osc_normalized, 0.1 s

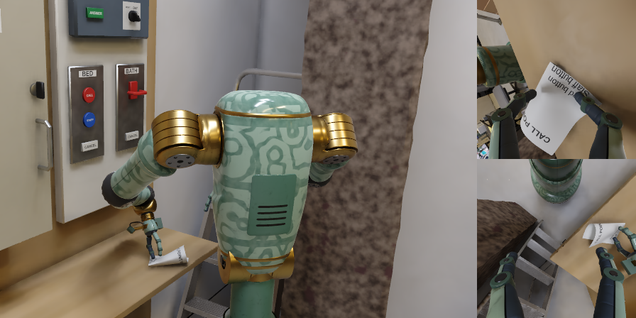R 316 -15 970, 0 0 -100, 0 100 0, 83, tips 0 -50 96, 0 49 97. L 356 161 824, -53 -17 -83, 79 24 -56, 42, tips 0 25 96, 0 -27 97. Camera -884 333 1445, 92 -29 -26, -29 -96 6

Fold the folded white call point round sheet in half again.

[0.000, 0.000, 0.000, 0.000, 0.000, 0.000, -1.00, 0.000, 0.000, 0.000, 0.000, 0.000, 0.000, -0.002, 0.006, -0.002, 0.005, -0.030, -0.107, -0.02, 0.000, 0.009, -0.005, 0.000, 0.000, 0.000]
